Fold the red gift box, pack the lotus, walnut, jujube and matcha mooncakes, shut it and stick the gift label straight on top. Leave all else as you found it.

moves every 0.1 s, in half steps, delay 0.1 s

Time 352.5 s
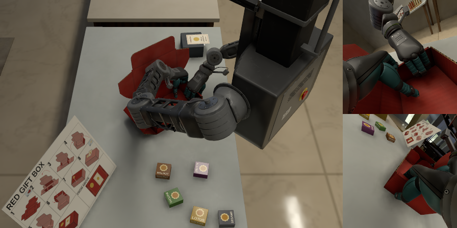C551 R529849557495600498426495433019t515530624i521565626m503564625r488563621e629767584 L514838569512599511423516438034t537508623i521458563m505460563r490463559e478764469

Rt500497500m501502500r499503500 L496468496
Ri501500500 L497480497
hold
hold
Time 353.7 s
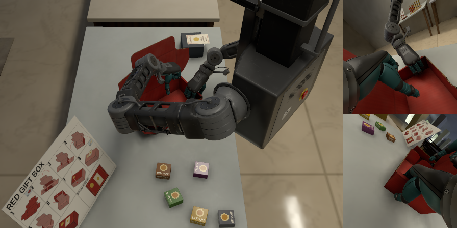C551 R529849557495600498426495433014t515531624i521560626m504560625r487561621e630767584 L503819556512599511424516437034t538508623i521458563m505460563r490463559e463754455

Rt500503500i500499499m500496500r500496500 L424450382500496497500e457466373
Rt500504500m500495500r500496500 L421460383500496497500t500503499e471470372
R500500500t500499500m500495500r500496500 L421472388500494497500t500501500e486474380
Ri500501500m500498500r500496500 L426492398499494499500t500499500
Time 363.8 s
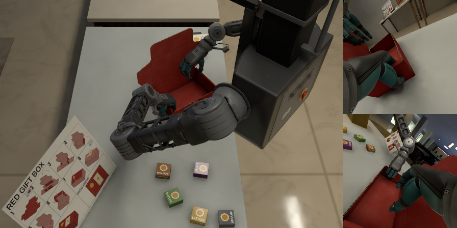C551 R523820566487599491418484445046t515497625i523557622m505560619r487559617e635756589 L498847535502600506419505442003t515462623i521444625m504443624r488440620e466768439

Ri498488493m500489492r501489493
Ri499488493m500490492r501489492 Lr500502500
Ri499489492m500490491r501490492
R486504495i499492493m500491491r501491491
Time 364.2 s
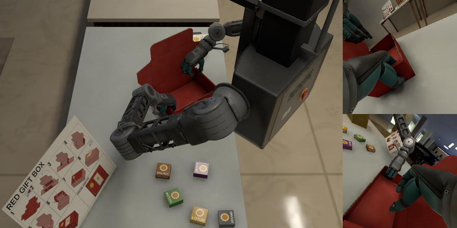C551 R523820566487599491418484445032t515497625i520543615m505547611r489546609e635756589 L498847535502600506419505442003t516462623i522444625m504443625r488441620e466768439

R457510485i499495495m500492491r501492491 Li498520490m501511494r500503499
R433516473i499497496m501493490r501492490
R420520469i500498496m500493490r501493490
R420522469m500494490r501494490
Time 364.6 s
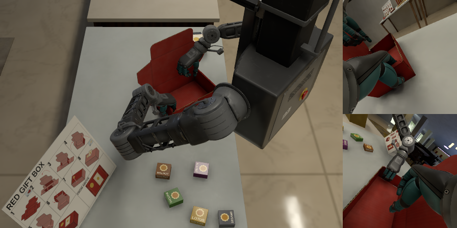C551 R517821564487599491418484445022t515497625i519533607m505536599r490534597e628761589 L498847535502600506419505442003t516462623i522444625m505444625r488442621e466768439

R425524469i500499497m500495490r501495490
R438526473i500499497m500498492r501496490
R451526476i500499496m500499494r501498492
R463528482i500499496m500501495r500499494
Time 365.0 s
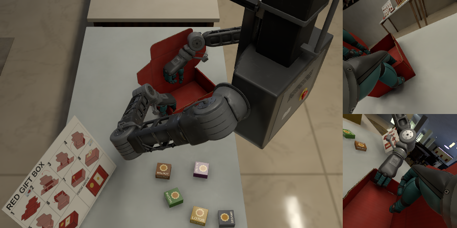C551 R499827557487599491418485445017t515497625i519531602m505528584r492525582e612769585 L498847535502600506419505442003t516462623i522445625m505444624r488443620e466768439

R470530483i500500497m500501496r500501495
R473528485i500500496m500502496r500501496
R475526485i500500496m500502496r500502496
R483518489i500499496m500502496r500502496e480504495
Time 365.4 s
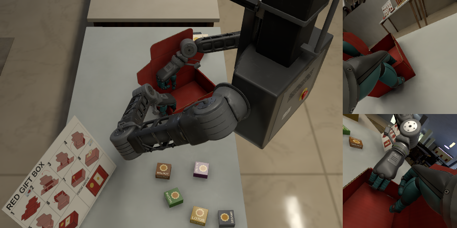C551 R492833553487599492418484445017t515497625i519530597m505529578r492525575e605773582 L498847535502600506419505442003t516462623i522445625m505444624r488443620e466768439

Ri500500496m500502496r500502496 Lt502474488m499512494
R499502501i500500496m500502497r499502496
Ri500500496m500502497r499502496
Ri500500496m500502497r500502497
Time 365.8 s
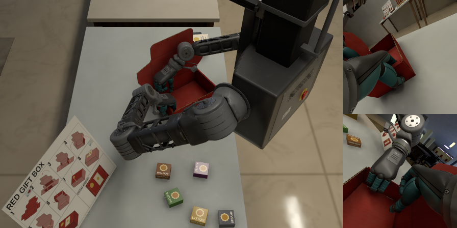C551 R490835552487599492418485445019t515497625i519529591m505532573r492528569e602773581 L498847535502600506419505442003t516463623i522445625m504444624r488443620e466768439

R500504500i500500496m500502497r500502497
R500512500i500500496m500503497r500503497
R499520501i500501496m500503497r499503497
R499524501i500501496m500503497r499503497
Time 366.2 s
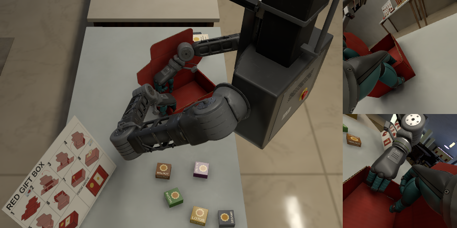C551 R490836552487599492418484445019t515497625i519530586m505534570r491531565e602774581 L498847535502600506418505442003t516463623i522445625m503444624r488443620e466768439

R499524501i500501496m500503497r500503497
R500524500i500501496m500503497r500503497
R500522500i500501496r500503497
R501518501i500501497 Lt501474488m502512493r501503499
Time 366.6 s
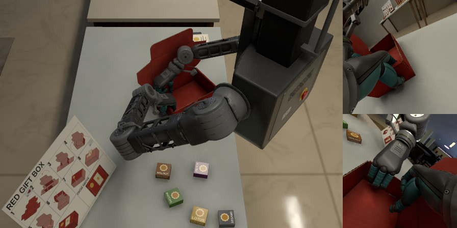C551 R490841552487599492418484445022t515497625i519531580m505539565r491535561e601775579 L498847535502600506418505442003t516463623i522445625m503444624r488443620e466768439

R504522501i500502497m501501500
R506526503i500502497m501502501
R506528503i500502497m501502502
R507528504500502494500i500502496m501502503
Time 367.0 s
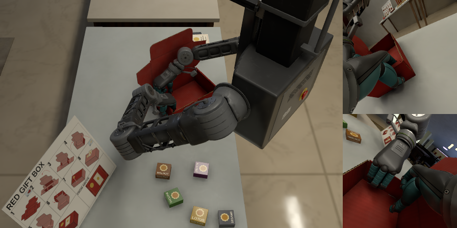C551 R489841552484598492419482445024t515497625i519533576m506540562r490537559e601776579 L498847535502600506418505442003t516463623i522445625m505444624r488443620e466768439

Rm500501505
Ri501502496m500500505
Ri501502497m499499505
R507522504500502494500i501502497m500500502
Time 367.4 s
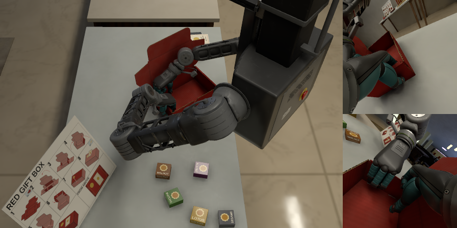C551 R489841552484598491419482445026t515497625i519535572m506541565r490537559e601776579 L498847535502600506419505442003t516463623i522445625m505445624r488444620e466768438

R509512503497506497500i500502497
R506504500494508500500i500502497
R501498499493506504500i500503497
R497494494491504513500
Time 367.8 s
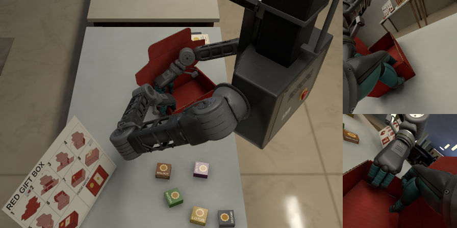C551 R489841552482598490417479448027t515497625i520538567m505541567r490537559e603777579 L498847535502600506419505442003t516463623i522445625m505445624r488444620e466768439

R494496495484502523500i500503498
R497504497484500526500
R499510499487500523500
R500512500492500514500
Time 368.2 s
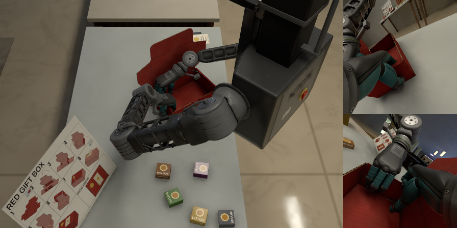C551 R488841551468593481420463452029t515497625i520542564m506541567r490537559e607780575 L498847535502600506419505442003t516463623i522445625m505445624r488444620e466768439

R500516500496500507500
R499516501
R501520501m500500501 Li498518492m499512493
R504524504
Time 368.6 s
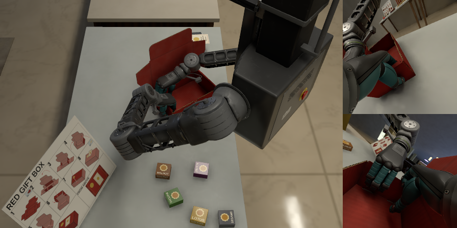C551 R487842551461589477424455454029t515497625i520542564m505541567r490537559e608784571 L498847535502600505419505442003t516463623i522445625m505445624r488444620e466768439

R506526503
R506528503
hold
hold
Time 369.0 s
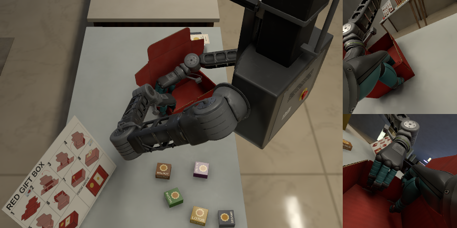C551 R487843551460589478424454454030t515497625i520542564m505542569r490537559e609785570 L498848535502600505418505442003t514463623i517445625m502445624r488444620e466768438

R507528501
R506530500m500499499
R506534500
hold
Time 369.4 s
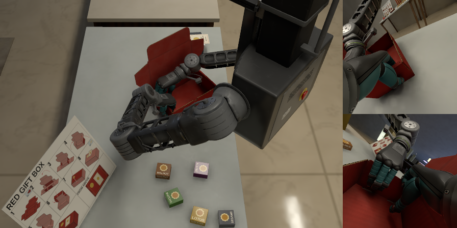C551 R487843551459589478424454454030t515497625i520542564m505543570r490537559e609785570 L498848535502600505418505442003t514463623i517445625m502445624r488444620e466768438

R507534501
R509534503
Rm500499499
hold
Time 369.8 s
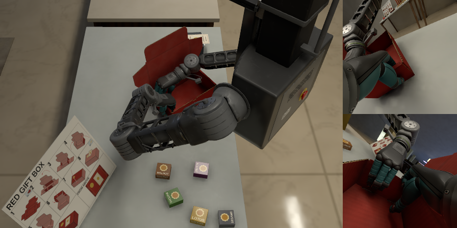C551 R487843551459588478425453454031t515497625i520542564m505544571r490537559e608785569 L498848535502600505418505442003t514463623i517445625m502445624r488444620e466768438

hold
R508520500
R507510498501502490500e495486514
R504498498501500490500m500498498
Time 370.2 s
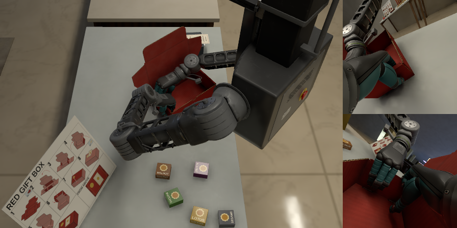C551 R487843551459589478424454454031t515497625i520542564m505545573r490537559e609785570 L498848535502600505418505442003t514463623i517445625m502445624r488444620e466768438

R501492496503500491500m500499499 Li503518491m502512492r499501500
R494490492503500491500
R490488493503500491500
R493492496503500494500
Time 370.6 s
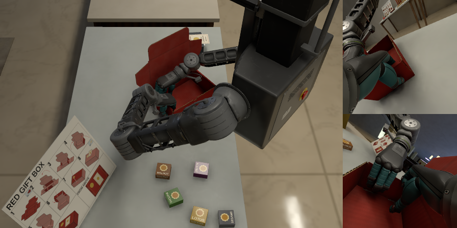C551 R487842550464591479422458454030t515497625i520542564m505543571r490537559e608782573 L498848535502600505418505442003t514463623i519445625m501445623r487445620e466768439

hold
hold
hold
R496502496500492500500
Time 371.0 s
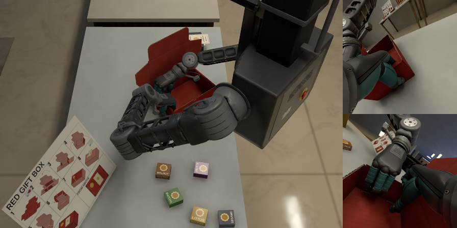C551 R487841550466592480421461453030t515497625i520542564m505543571r490537559e606781574 L498847535502600505419505442003t514463623i520445625m501446623r487445620e466767439

R491504492500488500500
R491508492500490500500
R498514496
R504518501
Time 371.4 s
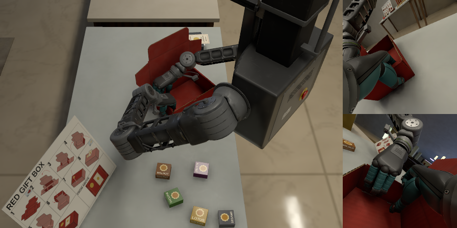C551 R485841549467592478424461448030t515497625i520542564m505543570r490537559e604781573 L498847535502600505419505442003t514463623i520445625m501446623r487445620e466767439

R509526503
R511532502m500499501 L500502500t501474489i500518492m504513493r501501500
R511536502m500499501 L500504500
R513538504 L501508499
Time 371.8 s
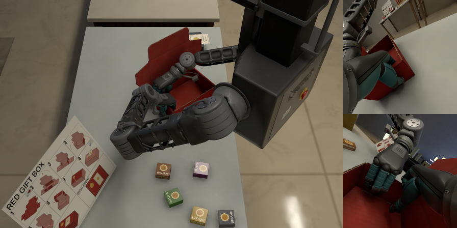C551 R485842549466591478425460448031t515497625i520542564m505545568r490537559e604782573 L498848535502600505418505442003t515463623i520445625m503445623r487445620e466767439

R516540504 L503510497m498512493r500502499
R516540504 L503510497
hold
Rm500499502
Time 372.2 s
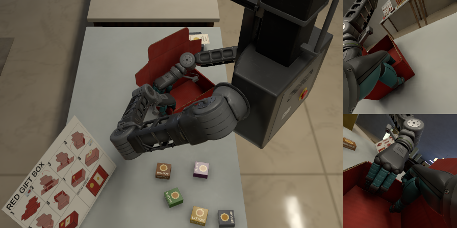C551 R485842549465591479425459448032t515497625i520542564m505546567r490537559e604782572 L498848535502600506419505442003t515463623i520444625m503445623r488445621e466768439

Lt501475489i500519491m503513492
hold
hold
R510528501 L504506496t498475489i495516492m498512493
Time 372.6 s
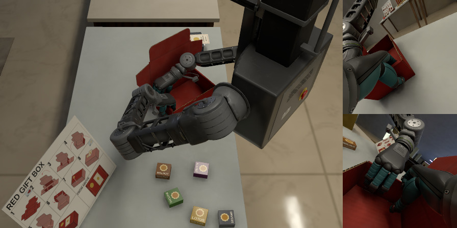C551 R485843549465591479425459448033t515497625i520542564m505547566r490537559e604782572 L497848536502600506419505442003t516463623i523445625m506445623r488445620e466768439

R507518498m500498502 L505504494
R504506498 L504500496
R504494498 Li498518491
R506478500501500493500 L504498498
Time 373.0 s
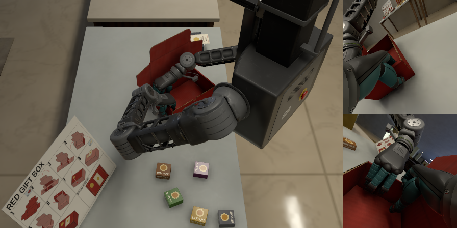C551 R485842549467592479424461448032t515497625i520542564m505547568r490537559e604782573 L497848536502600506419505442004t516463623i521444625m507445624r488445620e466768439

R507462501505500488500e501466537
R507456507509502487500 L499500501t501475490i502520491
R509460508509502487500
R509478503505500491500
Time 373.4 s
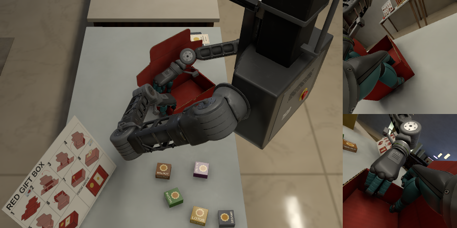C551 R487837549472594481422466447032t515497625i520542564m505546568r490537559e604776579 L498848535502600505419505442003t514463623i518445625m507445623r488445620e466768439

Lt501475489i499518492
hold
hold
hold
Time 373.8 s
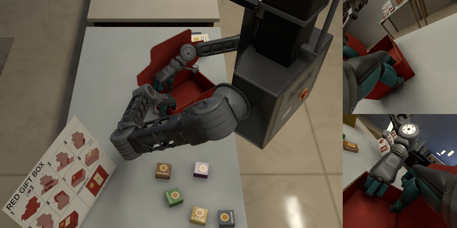C551 R488833550477596485421472446032t515497625i520542564m505546568r490537559e604774581 L498848535502600505419505442004t515463623i520445625m507445623r488445620e466768439

R500500500
R506492500501502496500 Lt500487495i500510496m498507496
R519480504504508493500 Lt500501500i500501500m500501500r500501500
R529470507505514491500 L500500500t500502500i500498500m501498500r500498500
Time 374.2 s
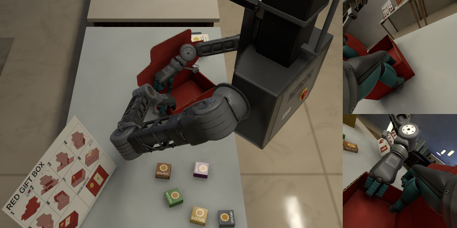C551 R489833550478596485420473446032t515497625i520542564m505546568r490537559e604773581 L498848535502600505418505442004t515463623i520444625m507445624r488445620e466768439

R537466510507516490500 Lt500504500i500496500m502496500r500495500
R539464509507518490500 Lt500508500i500488500m501490500r500491500
R540462510505518488500 Lt500510501i500488500m499491501r500490501
R539464509505518488500 Lt500506501i501492500
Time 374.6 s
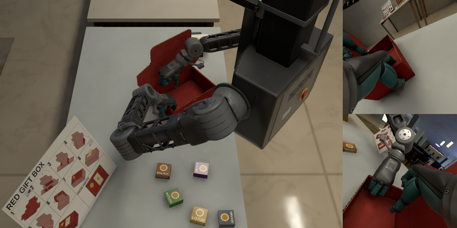C551 R496825552483598492413481455032t515497625i520542564m505546568r490537559e611769586 L498848535502600506419505442015t515469624i520439625m508439624r488440620e466768438

R533466509505516488500 Li501498500m498498501r500496501
R523476505503510491500
R510488501501504496500 Lm498499500
R501498501
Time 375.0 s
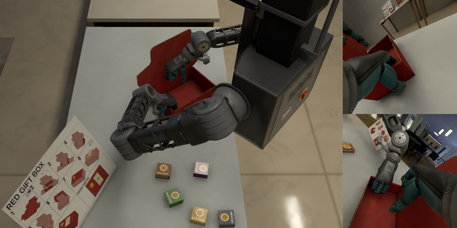C551 R503818554490599496407489464032t515497625i520542564m505546568r490537559e617765588 L498848535502600506419505442028t515475624i521432625m506433625r488432622e466768438

hold
hold
R517500502501504499500i500497527m500506533r499504536 L497490503484494482500t500504500i500496500m500496500r500495500
R534498504501508499500t500498500i501518555m500547557r497544562 L497476506473488470500e503494532
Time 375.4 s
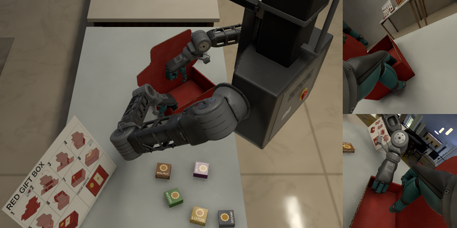C551 R504818554490599497407490465031t515497625i520541565m505545570r490537560e617765588 L498847535504600504419505442028t515475625i521432625m504432625r488432622e466768438

R547498508500512497500i502553556m499549548r497557554 L499450507490490485500t500503500e486478503
R550498508501512496500i501553531r499550523 L501430499512496508500e470466464
R553498505501512496500i500537506m500518502r500522502 L501418493517498514500e467462456
R553498508501514496500i499514499r500512500 L501412496513498509500e472460468
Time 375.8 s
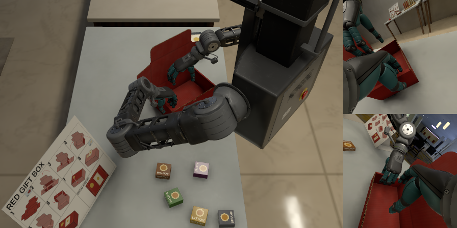C551 R514818555492600498404492472080t515495625i522589626m504591625r488590622e625762588 L498836535510600501423508437035t515478625i521428625m504428625r488427622e464764439

R547498511501512496500 L487404496504494504500
R539498509500510497500 L468394487499488501500
R521498503i500501500 L441384475494478500500
R508500500501502499500 L421378465492468500500
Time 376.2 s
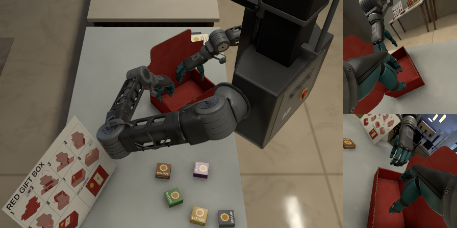C551 R523817557494600499402494480088t515495625i521598625m504598625r488599622e634758588 L493814533506600505427508432035t515478625i521428625m504428625r488427622e458754431

L399380456490460499500e476428426
R499500499500500500500 L386386449490454499500e483428424
R499500499 L382402445490452499500e493438425
L383422446492450500500
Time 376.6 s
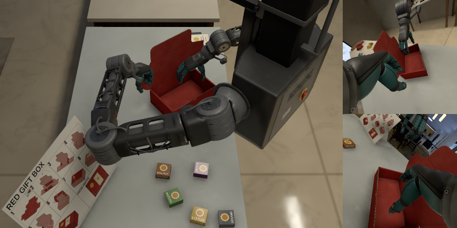C551 R523817557495600499402495481088t515495625i521599626m504598625r488599622e635757588 L474792525505600500447503415035t515478625i521428625m504428625r488427622e453740416

L382450448492450500500
L382470448490452502500
L378482444490450502500
L368484440492446503500
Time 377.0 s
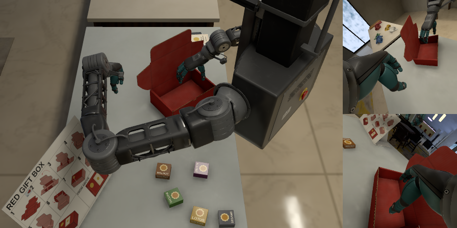C551 R523817557495600499402495481088t515495625i521599626m504598625r488599622e635757588 L446780512506600495485496401035t515478625i521428625m504428625r488427622e453732403

L359488434490442505500e506476473
L355488433489440503500
L353490435487440502500
L355492436487442502500
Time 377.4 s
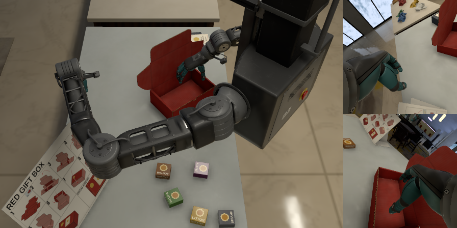C551 R523817557495600499402495481088t515495625i521599626m504598625r488599622e635757588 L416777498508599491528489405035t515478625i521428625m504428625r488427622e455728397

L362492440489444500500
L371494442490446499500
L385494448490452499500e487486540
L402496455492460500500
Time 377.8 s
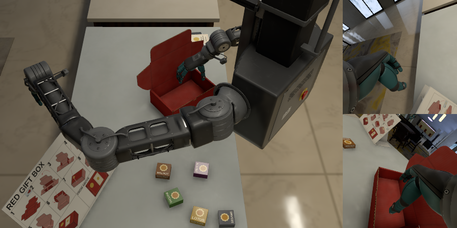C551 R523817557495600499402495481088t515495625i521599626m504598625r488599622e635757588 L387775485514598487563481425035t515478625i521428625m504428625r488427622e453727402

L441496475494476500500
hold
L500502503
hold
